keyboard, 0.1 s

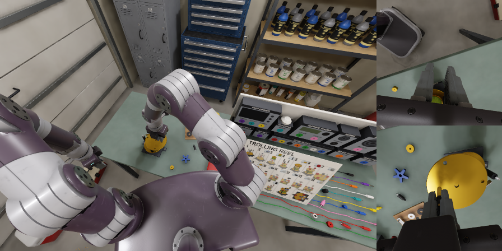R -151 687 359, -1 100 0, -95 -1 30, 9. L -410 657 210, -1 100 0, -67 0 74, 22. Base. Camera 897, 0 84 54, 100 0 0

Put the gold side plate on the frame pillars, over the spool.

R> a11 w9 x9
